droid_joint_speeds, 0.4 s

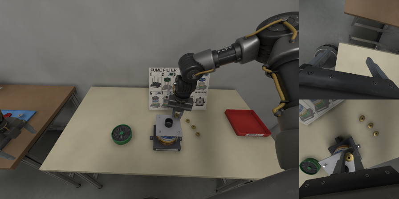R joints 112 33 -126 114 -61 7 -164, 481 -254 1019, 0 0 -100, -47 -88 0, 25. L joints 109 57 -123 96 -72 8 21, 501 470 1012, 0 0 -100, 96 -28 0, 110. Torso joints 820. Base. Camera 130 -19 1520, 70 -17 -69, -24 -97 0

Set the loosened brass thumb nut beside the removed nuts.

[0.03, 0.00, 0.01, 0.01, -0.01, 0.02, -0.02, 0.89, 0.00, 0.00, 0.00, 0.00, 0.00, 0.00, 0.00, 0.00, 0.000, 0.000, 0.000, 0.000]
